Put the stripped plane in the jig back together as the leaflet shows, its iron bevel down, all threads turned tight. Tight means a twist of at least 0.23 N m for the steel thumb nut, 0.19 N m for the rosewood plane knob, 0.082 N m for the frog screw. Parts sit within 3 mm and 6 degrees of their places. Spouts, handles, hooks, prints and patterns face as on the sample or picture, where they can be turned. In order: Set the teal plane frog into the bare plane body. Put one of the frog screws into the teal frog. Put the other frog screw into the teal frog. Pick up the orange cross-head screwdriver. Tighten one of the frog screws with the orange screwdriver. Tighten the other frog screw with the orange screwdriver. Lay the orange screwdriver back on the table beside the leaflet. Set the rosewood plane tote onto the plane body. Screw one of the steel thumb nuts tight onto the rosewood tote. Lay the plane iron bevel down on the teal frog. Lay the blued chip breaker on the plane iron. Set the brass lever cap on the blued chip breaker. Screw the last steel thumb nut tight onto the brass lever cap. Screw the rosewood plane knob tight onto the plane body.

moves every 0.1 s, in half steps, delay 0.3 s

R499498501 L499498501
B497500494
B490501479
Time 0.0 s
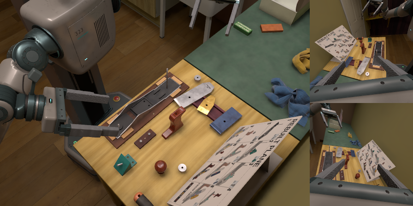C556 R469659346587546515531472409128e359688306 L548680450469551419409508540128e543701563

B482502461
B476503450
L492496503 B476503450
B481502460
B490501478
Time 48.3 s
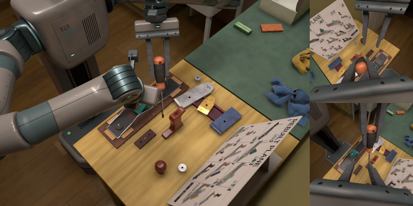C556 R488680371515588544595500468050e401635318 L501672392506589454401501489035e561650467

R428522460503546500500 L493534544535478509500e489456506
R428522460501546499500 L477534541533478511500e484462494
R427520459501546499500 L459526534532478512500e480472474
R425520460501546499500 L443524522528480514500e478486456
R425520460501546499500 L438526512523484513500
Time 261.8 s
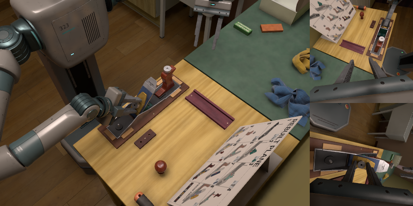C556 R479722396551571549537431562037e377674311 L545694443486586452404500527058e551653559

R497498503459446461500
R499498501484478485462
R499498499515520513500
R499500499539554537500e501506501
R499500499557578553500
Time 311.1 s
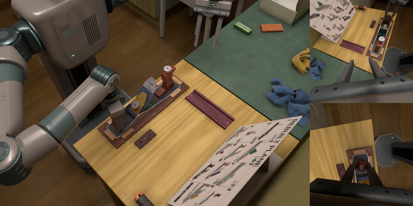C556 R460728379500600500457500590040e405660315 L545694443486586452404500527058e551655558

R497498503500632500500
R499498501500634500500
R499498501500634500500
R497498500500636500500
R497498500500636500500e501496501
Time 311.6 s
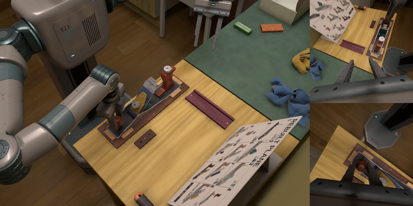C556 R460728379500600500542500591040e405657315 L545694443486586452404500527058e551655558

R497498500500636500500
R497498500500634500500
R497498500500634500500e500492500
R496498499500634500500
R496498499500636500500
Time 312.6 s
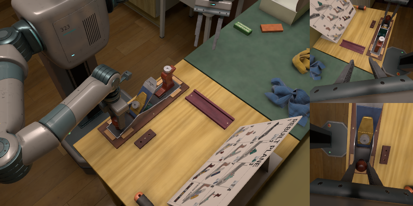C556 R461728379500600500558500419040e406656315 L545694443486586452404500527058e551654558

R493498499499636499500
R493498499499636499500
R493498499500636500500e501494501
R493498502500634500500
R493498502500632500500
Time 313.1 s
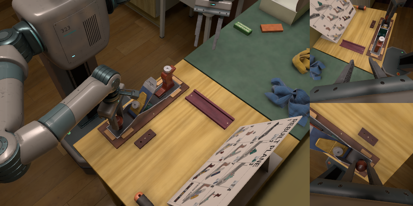C556 R461728379500600500469500405040e405655315 L545694443486586452404500527058e551655558

R493498502500628500500e499492501
R493498502500616500500
R493498502500578500500
R495498503500538500500
hold
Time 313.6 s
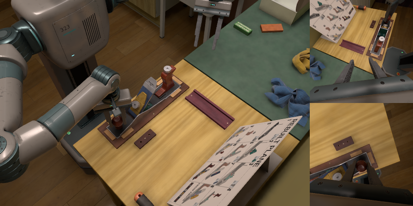C556 R461728379500600500401500487040e405653315 L545694443486586452404500527058e551654558

hold
hold
R497498500500500500500
hold
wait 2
R496498502500458500511
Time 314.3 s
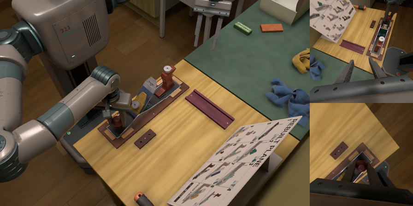C556 R461728379500600500401500513040e405653315 L545694443486586452404500527058e551655558

R496498502500418500500
R496498502500384500500
R499500501500372500500e503506500
R499500501499368499500
R499498501499366499500
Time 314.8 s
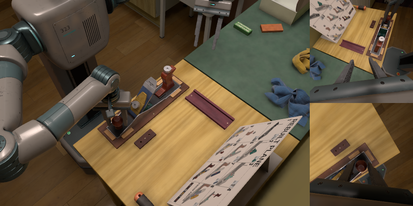C556 R460728379500600500400500491051e405653315 L545694443486586452404500527058e551655558

R499498501500366500500
R497498500500364500500e500506500
R497500500500366500500
R497498500500366500500
R499498501500366500500e501504501
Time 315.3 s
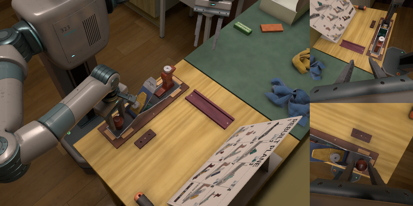C556 R461728379500600500454500411051e405655315 L545694443486586452404500527058e551655558

R499498501500364500500
R496500502500364500500
R496498502500364500500
R496500502500366500500e501508499
R497500500500366500500
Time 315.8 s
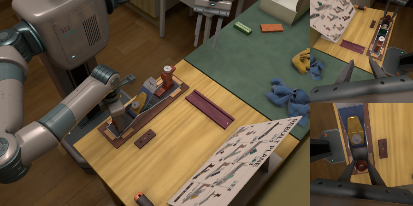C556 R461728379500600500554500416051e405656315 L545694443486586452404500527058e551656558

R497498500500366500500
R496500499499366501500
R496498499500366500500e499502501
R497498500500364500500
R497498500500364500500
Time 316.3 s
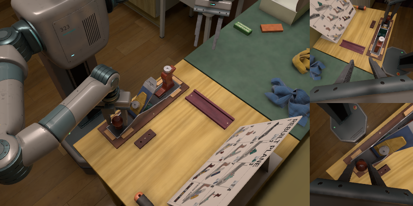C556 R460728379500600500600500504051e405658315 L545694443486586452404500527058e551654558

R497498500500364500500e500504500
R496500499500366500500
R496500499500368500500
R497498500500372500500
R497498500500384500500e503504500
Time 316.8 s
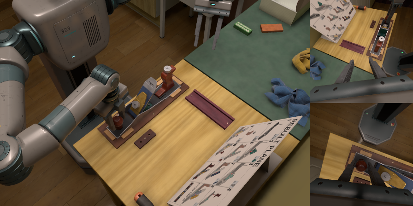C556 R460728379500600500547500589051e405659315 L545694443486586452404500527058e551656558

R497498500499422499500 Le501494499
R497498500499468499460
R497502500500528500460
R499498499500576500460
R497498503500612500490e500490500
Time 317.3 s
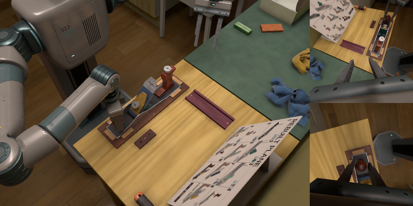C556 R460728379500600500459500591051e405660315 L545694443486586452404500527058e551654558

R497498503500628500490
R497498503500634500490
R499498501501634499500
R499498501500634500500
R499498501500636500500e499490499
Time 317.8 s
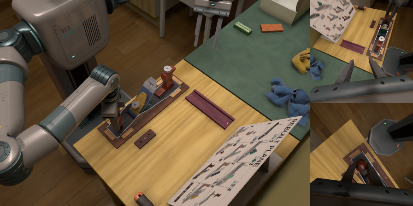C556 R460728379500600500512500599040e405659315 L545694443486586452404500527058e551656558

R497498500499636499500 Le501494499
R497498500499632499500
R497498500500484500500
hold
hold
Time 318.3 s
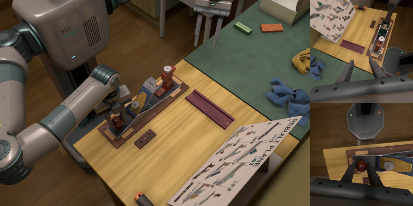C556 R460728380500600500591500542041e406658315 L545694443486586452404500527058e551656558

hold
hold
R499500499500524500500
R499500499500554500500
R500500500501574501500
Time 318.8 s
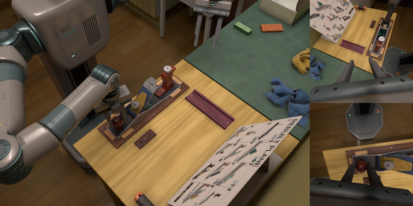C556 R460728380500600499588500548040e406658315 L545694443486586452404500527058e551655558

R500500500500576500500
R499498499500554500500
hold
hold
hold
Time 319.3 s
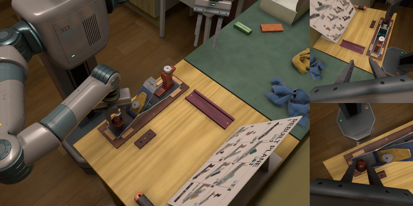C556 R460728380500600499598500520040e406658315 L545694443486586452404500527058e551655558

hold
R499498501500508500511
hold
hold
hold
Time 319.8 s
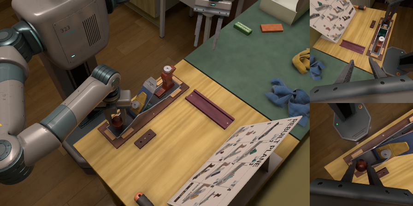C556 R461728380500600500600500506040e406658315 L545694443486586452404500527058e551655558

hold
hold
R497488500 Le501490499
R497476500500502500500
R497452500
R497434500500504500507
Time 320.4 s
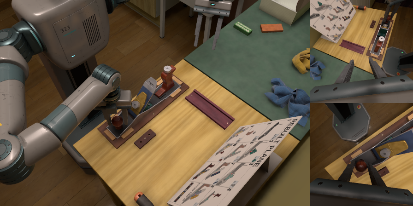C556 R461728380499600500600501502051e406658315 L545694443486586452404500527058e551655558

R497412500
R497402500500502500509
R497400500
R497406500500500500503e491440508
R494428500e491450508
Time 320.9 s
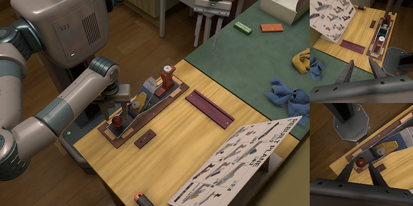C556 R461717380499600500600501500058e406651316 L545694443486586452404500527058e551654558

R497450500
R497474500
hold
hold
hold
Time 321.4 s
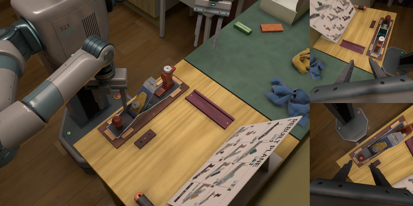C556 R461699380500600500600500500070e404638317 L545694443486586452404500527058e551654558

hold
hold
hold
hold
hold
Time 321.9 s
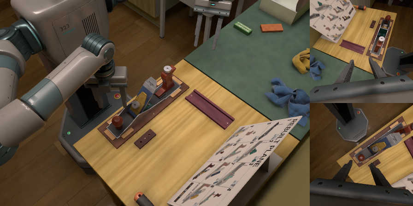C556 R461698380499600500600501500070e404637318 L545694443486586452404500527058e551654558

hold
hold
hold
hold
hold
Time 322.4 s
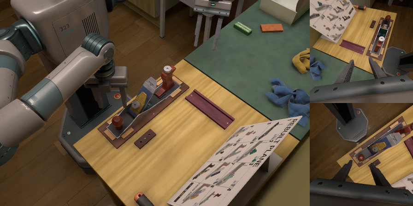C556 R461698380499600500600501500070e404637318 L545694443486586452404500527058e551654558

done
